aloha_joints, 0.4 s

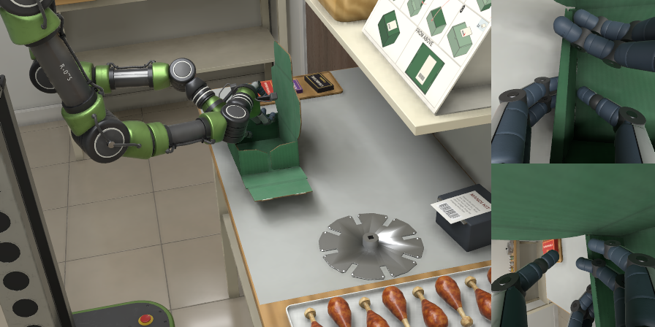R joints -23 8 72 107 -44 51, 588 135 97, 53 64 -55, -1 -64 -76, 28, tips 0 -27 144, 12 27 146, -12 10 141. L joints -6 -12 99 48 -53 60, 529 119 36, 68 -1 -73, -2 -100 0, 13, tips 0 14 142, 12 -17 145, -12 -15 144. Torso joints 747. Base. Camera 289 -1529 996, 11 84 -54, 98 -18 -7
[-0.099, -0.212, 1.731, 0.843, -0.922, 1.047, 0.10, 0.000, 0.014, 0.142, 0.012, -0.017, 0.145, -0.012, -0.015, 0.144, -0.405, 0.144, 1.250, 1.861, -0.772, 0.896, 0.22, 0.000, -0.027, 0.144, 0.012, 0.027, 0.146, -0.012, 0.010, 0.141, 0.747, 0.000, 0.000, 0.000]

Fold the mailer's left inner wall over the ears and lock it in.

[-0.099, -0.208, 1.725, 0.847, -0.923, 1.043, 0.71, 0.000, 0.062, 0.142, 0.012, -0.047, 0.146, -0.012, -0.046, 0.146, -0.405, 0.151, 1.220, 1.893, -0.783, 0.860, 0.37, 0.000, -0.029, 0.146, 0.012, 0.028, 0.147, -0.012, 0.042, 0.149, 0.747, 0.000, 0.000, 0.000]
